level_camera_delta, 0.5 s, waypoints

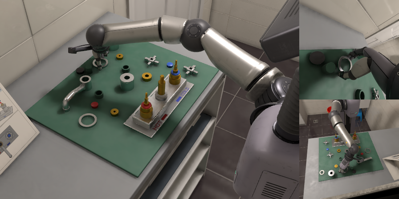R -164 795 975, 0 100 0, -5 0 100, 49, tips 12 10 104, 20 71 105, 5 71 105, -8 34 54. Camera 815, 1 71 70, 100 -1 0

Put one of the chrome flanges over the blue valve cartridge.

R500490500500500500484t501515498i499491499m500492499r500500496
